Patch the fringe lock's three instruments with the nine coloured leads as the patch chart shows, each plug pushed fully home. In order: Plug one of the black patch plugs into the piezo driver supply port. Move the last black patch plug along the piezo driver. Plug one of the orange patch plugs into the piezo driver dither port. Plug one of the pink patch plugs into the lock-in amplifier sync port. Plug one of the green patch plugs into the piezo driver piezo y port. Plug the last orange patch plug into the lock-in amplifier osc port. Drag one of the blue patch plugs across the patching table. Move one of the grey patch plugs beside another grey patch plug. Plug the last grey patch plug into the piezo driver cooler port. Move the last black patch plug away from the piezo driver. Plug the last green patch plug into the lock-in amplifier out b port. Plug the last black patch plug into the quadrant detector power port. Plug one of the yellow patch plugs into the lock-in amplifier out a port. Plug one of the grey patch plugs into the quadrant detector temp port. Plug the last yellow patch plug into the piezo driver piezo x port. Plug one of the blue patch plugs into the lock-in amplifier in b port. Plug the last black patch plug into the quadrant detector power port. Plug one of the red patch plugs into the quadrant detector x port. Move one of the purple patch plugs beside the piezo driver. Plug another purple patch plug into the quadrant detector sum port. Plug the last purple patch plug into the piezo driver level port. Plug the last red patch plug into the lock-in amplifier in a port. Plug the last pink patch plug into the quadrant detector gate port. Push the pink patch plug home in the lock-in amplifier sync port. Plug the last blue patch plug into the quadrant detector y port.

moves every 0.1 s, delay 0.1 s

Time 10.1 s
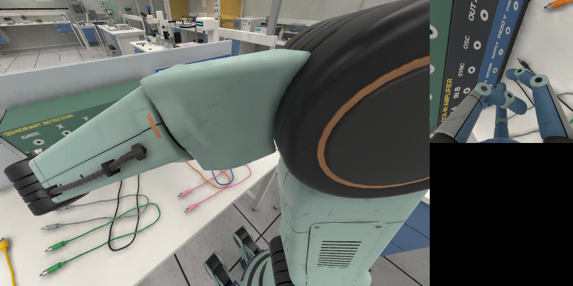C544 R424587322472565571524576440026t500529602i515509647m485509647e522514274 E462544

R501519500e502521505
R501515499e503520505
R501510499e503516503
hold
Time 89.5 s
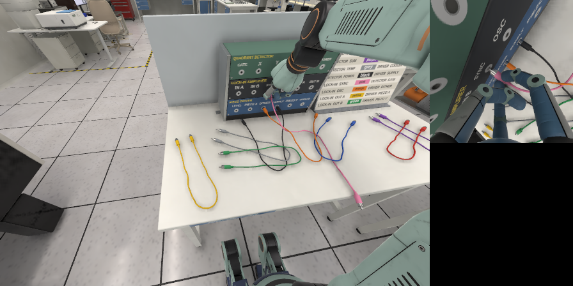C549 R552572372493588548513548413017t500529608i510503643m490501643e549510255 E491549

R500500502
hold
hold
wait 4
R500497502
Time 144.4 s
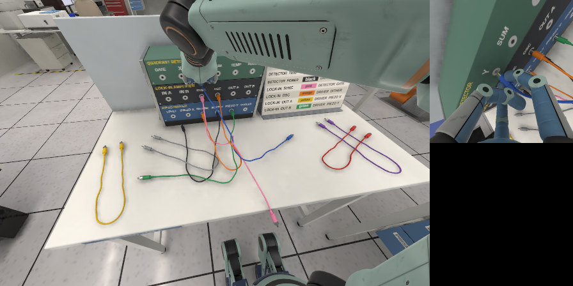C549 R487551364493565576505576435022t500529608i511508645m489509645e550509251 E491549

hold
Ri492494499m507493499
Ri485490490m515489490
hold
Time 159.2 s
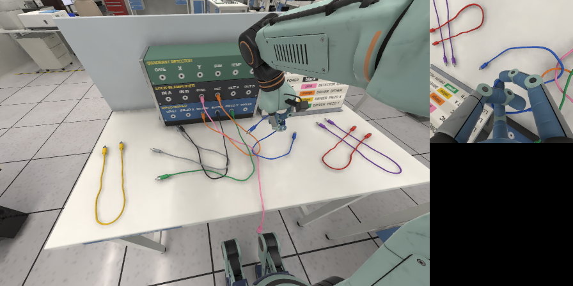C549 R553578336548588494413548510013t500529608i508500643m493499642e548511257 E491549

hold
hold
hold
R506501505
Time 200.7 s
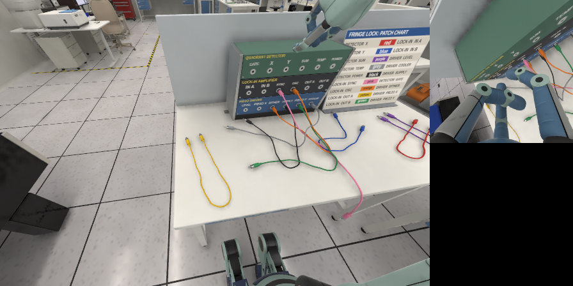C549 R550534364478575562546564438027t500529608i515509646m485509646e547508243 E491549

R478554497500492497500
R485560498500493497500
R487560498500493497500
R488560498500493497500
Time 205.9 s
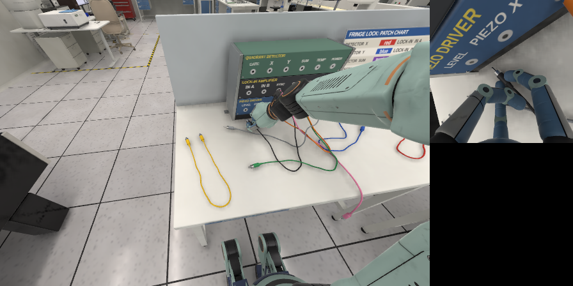C549 R537598364474578557549562438021t500529608i511507645m489504645e549508248 E491549

R503470458498495498500m515499493
R501471456496490496500m516499493
R498480453494481494500
R494488449492472493500
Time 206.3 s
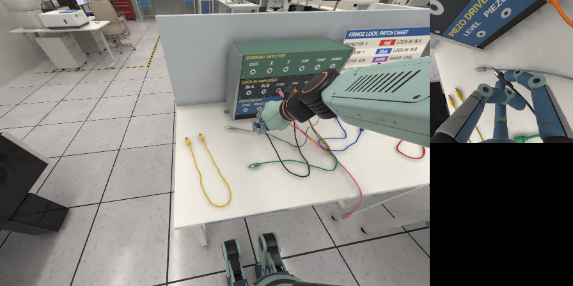C549 R538586346471580552557558442020t500529608i512507646m489504645e547507230 E491549

R492493447492468495500
R492497447493467497500
R492505448495466500500
R492513449497466503500
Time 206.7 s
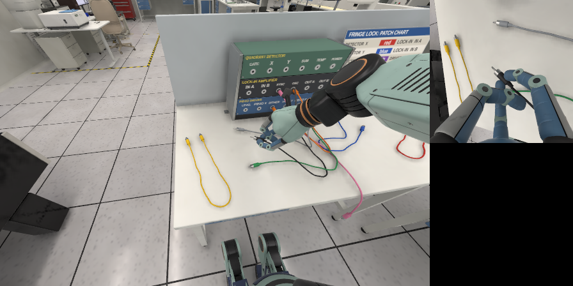C549 R534584322458586528582549470020t500529608i512507646m490504645e543507222 E491549

R492519450498466506500
R493522451500468508500
R494525458501473508500
R495527467502479508500
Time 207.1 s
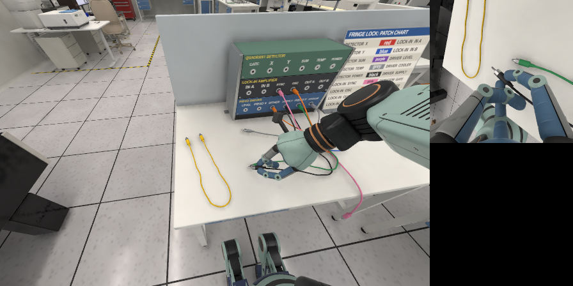C549 R531592300442582505582557510020t500529608i512507646m490504645e539508222 E491549

R498525481501487505500
R499520493
R500512498
R500504499499500500500
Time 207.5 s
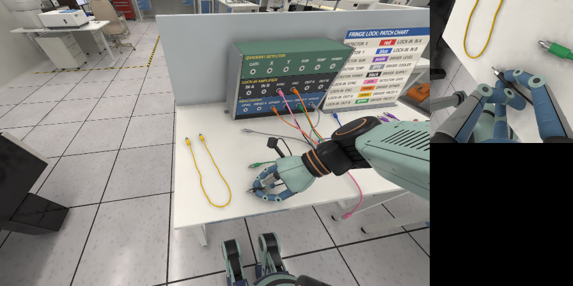C549 R529601293437578497575561523019t500529608i512505645m490502644e540507226 E491549

hold
Ri485500494m513503495
Ri504502500m495504499
Ri507504500m492504499
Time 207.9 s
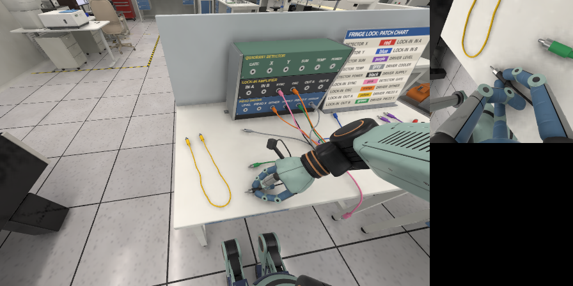C549 R530601293437578497575562523019t500529608i513504645m491501644e540507227 E491549

Ri508505499m492505499
Ri509507500m493505499
Ri508507502m491508501
Ri505507504m489510503
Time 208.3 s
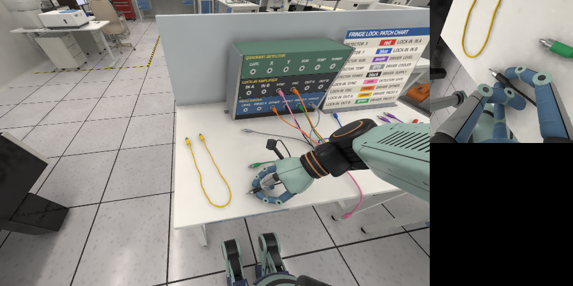C549 R529602293437578496575562523027t500529608i519506643m486503640e540507227 E491549

Ri496503503m488512506
hold
R500503500i494498501m503500503
Ri492497501m508499502
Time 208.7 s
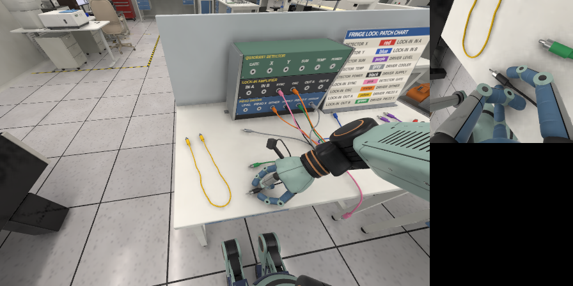C549 R530601293437578497575562523029t500529608i518506645m482505641e540507226 E491549

Ri492497500m510499501
Rm509501501
Ri498503500m503506503
Ri501507500m497510505
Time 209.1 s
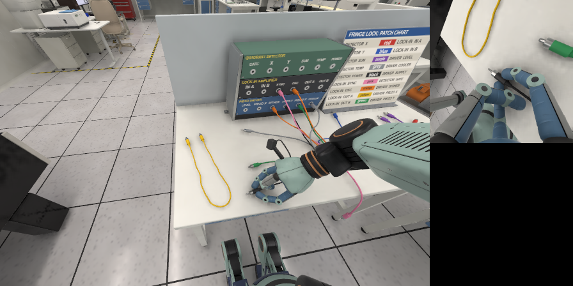C549 R530602293437578496575562523020t500529608i513502645m489501642e540507227 E491549

Ri504511500m491514505
Ri503512499m491514504
Ri504512499m493513502
Ri505510500m493512501
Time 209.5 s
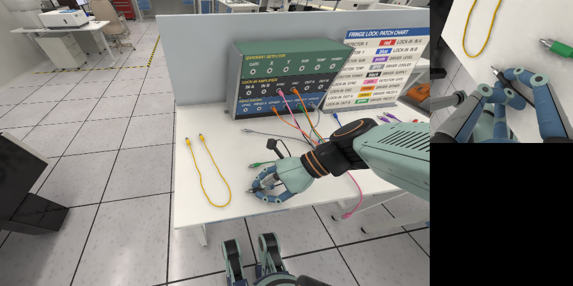C549 R529601293437578496575562523023t500529608i515507643m488503642e540507227 E491549

Ri506508503m492512502
Ri504503504m489512504
Ri498497503m485512507
Ri495492501m485509506
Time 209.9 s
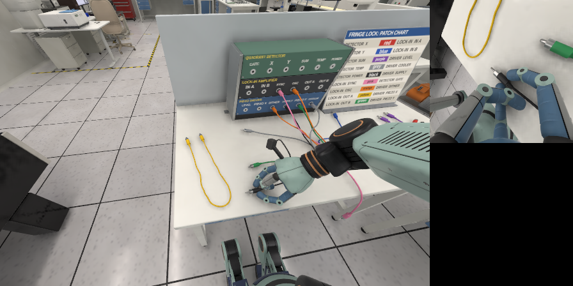C549 R530601293437578496575562523025t500529608i516508643m486506640e540507227 E491549

hold
Ri501499501m496500504
Rm498499504
Ri503503501m499499503
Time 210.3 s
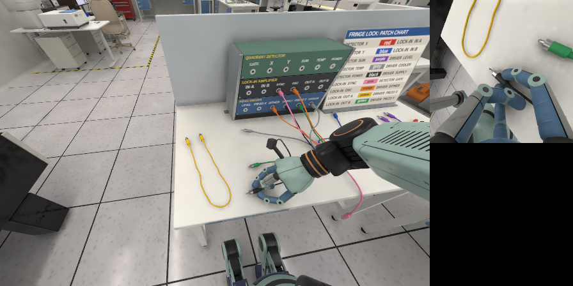C549 R530601293438578496575562523023t500529608i513503644m485503641e540507227 E491549

R501492500m498503504
R503479501i503505501m494508505
R505465504i501503501m497506503
R507454508i500503501m500503501
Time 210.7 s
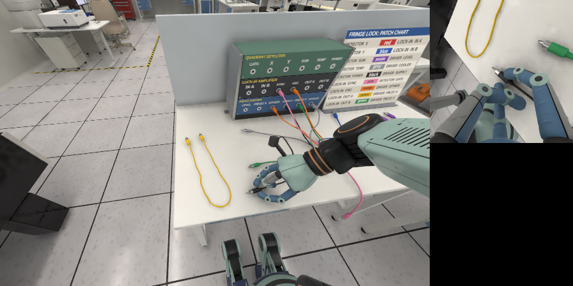C549 R531595293437578497575562523027t500529608i516506645m483506645e538508223 E491549

R507456513i499501501m503501500
R506466517i499501501
R504480514m502500501
R501492506
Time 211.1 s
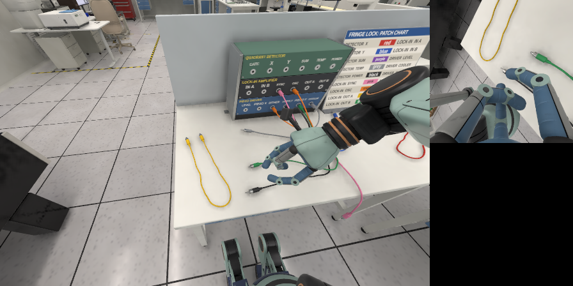C549 R534578299438578496576561523027t500529608i516508646m484509646e537508225 E491549

hold
hold
hold
B500503500
B500510500
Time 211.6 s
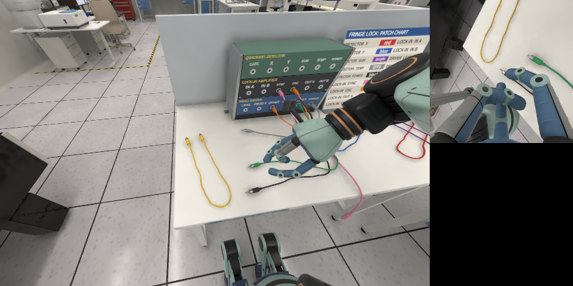C549 R534578300437578496575562523027t500529608i516508646m485508647e537508225 E491549

B500517500
B500519500
B500515500
hold
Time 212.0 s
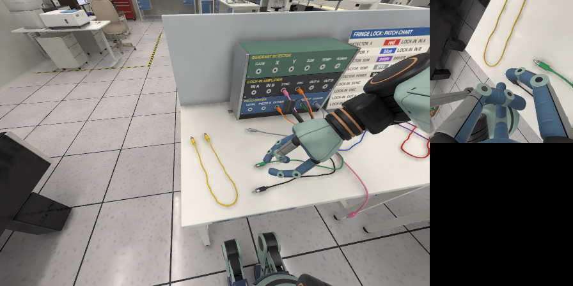C549 R534578300437578496575562523027t500529608i516508646m485508647e537508225 E491549

hold
hold
hold
hold
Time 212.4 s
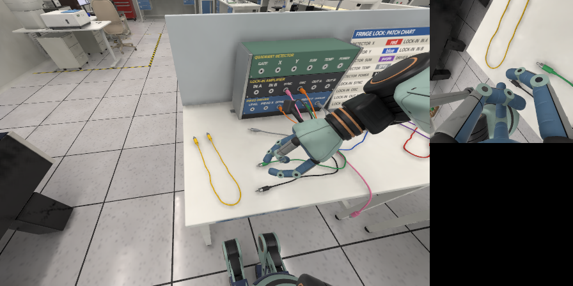C549 R534578300437578496575562523027t500529608i516508646m485508647e537508225 E491549

hold
R506505506498499501500
R511511513496497503500
R518517521494495505500
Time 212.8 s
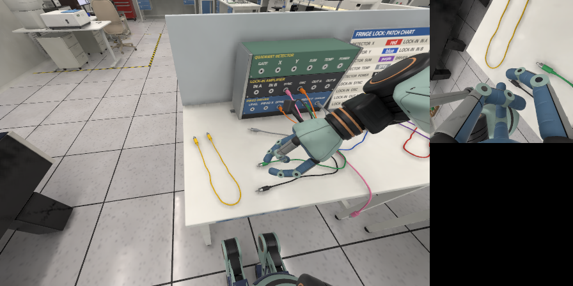C549 R535579302437577494574563523027t500529608i516508646m485508647e540507232 E491549

R522521525493494506500
R524523527493494507500
R523523526494495507500
R519519522495496506500
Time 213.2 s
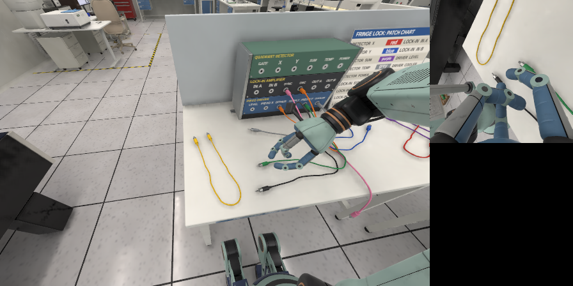C549 R544588312430569481566572522027t500529608i516508646m485508647e551510256 E491549

R513514516496497504500
R507507508
hold
hold
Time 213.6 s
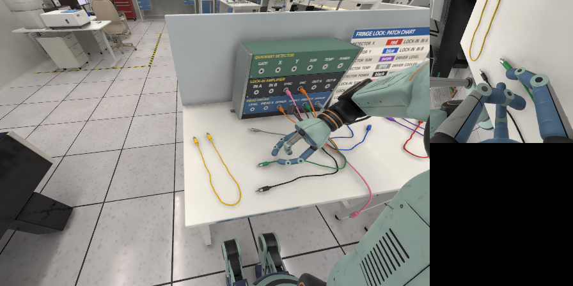C549 R549592317428565475561576521027t500529608i516508646m485508647e556513265 E491549

hold
R492504499502501492500
R483508497504501483500
R479512495506502480500
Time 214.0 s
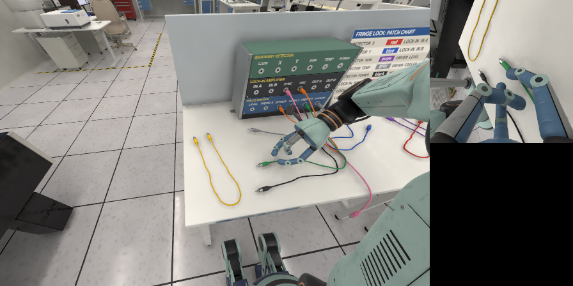C549 R547594317433571477568571522027t500529608i515508646m485508647e552511259 E491549

R481515496508502482500
R488515497506501489500
R495514498
R500509500500501499500
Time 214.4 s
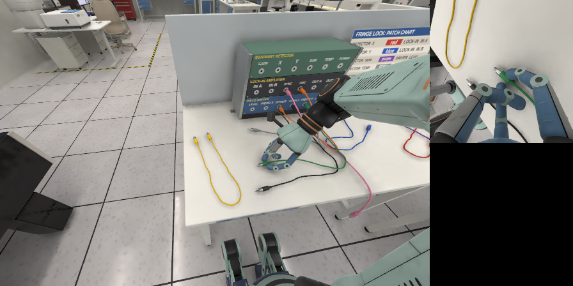C549 R541600316450585485581553525025t500529608i515508646m485507646e549509251 E491549

Ri500504502m499505502
Ri501509503m497511503
Ri500513504m496516504
Ri500517504m495520505
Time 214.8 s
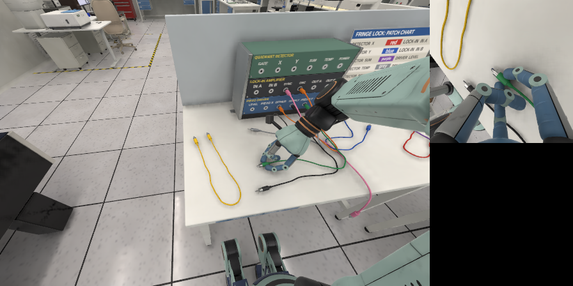C549 R541601316450585485582552525023t500529608i514505645m486504645e549509251 E491549

Ri484499495m517498493
Ri481497491m518497492
Ri483497491
R499504500i486501493m514500494
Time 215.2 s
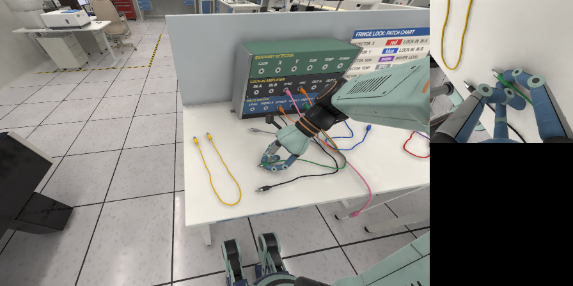C549 R541601316450585485582552525019t500529608i511504644m488504644e549509251 E491549

Ri486502494m513502495
hold
Ri487502495
Rm513503496
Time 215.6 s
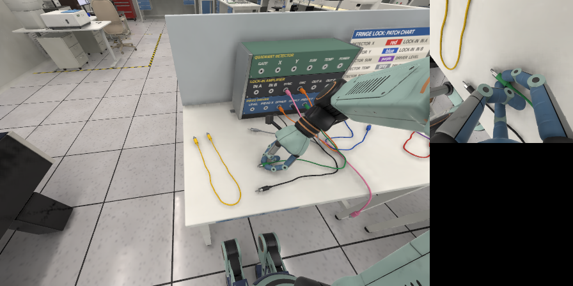C549 R541601316450585485582552525019t500529608i511504644m489503644e549509251 E491549

Ri487503495
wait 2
R499500500
R499497500
R500495500
R500492500
R500488500i485499493
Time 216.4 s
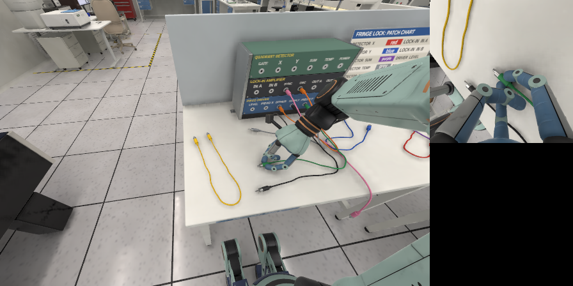C549 R541600316450585485582552525021t500529608i511507645m489507645e548509250 E491549

R502484501500501500500i484498492
R507470505500506499500m513499494
R513456509499513497500i483497492
R520451512499520496500i483497491
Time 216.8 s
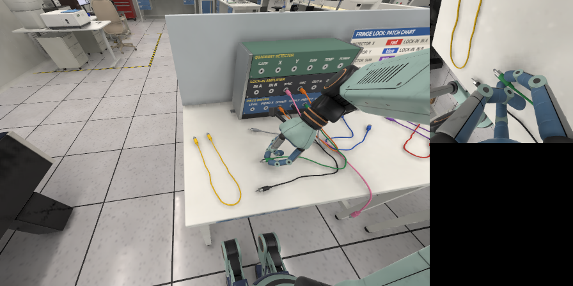C549 R543589317450586488584551519021t500529608i511507645m489507645e547508246 E491549

R526452516499524495500
R530455519499527495500
R532458521499529496500
R537467525500530497500
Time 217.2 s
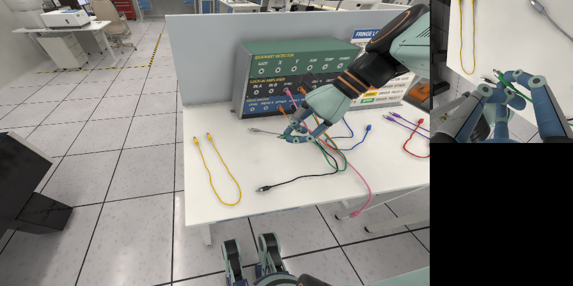C549 R554569325455589504588545487021t500529608i510507645m488507646e545508244 E491549

R542478529500531497500
R545489531501530498500
R547496533502529498500
R548500533502529499500
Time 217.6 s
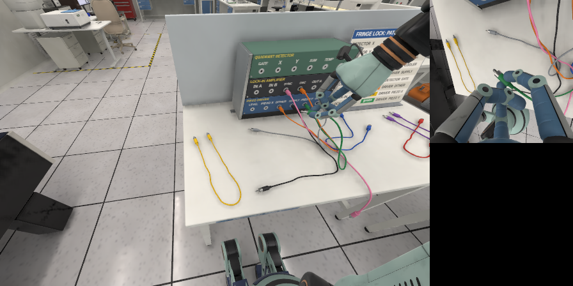C549 R573561338464591523575542450021t500529608i510507645m488507646e549509252 E491549

R548501533502529500500
R548502532503529501500
R548503532504528501500
R548504533505528502500
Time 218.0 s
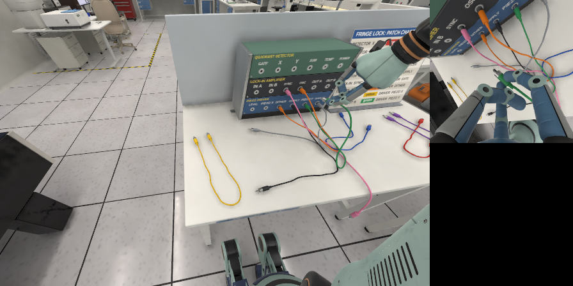C549 R594561352476590538548545424021t500529608i510507645m488507646e556512261 E491549

R546507535506527502500
R536514536505522502500
R526520536504517502500
R513521531503510501500
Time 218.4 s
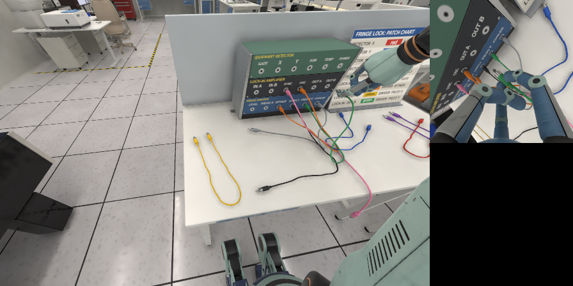C549 R611565367489586549518551416021t500529608i510507645m488507646e565516270 E491549

R503518522
R499511511
hold
hold
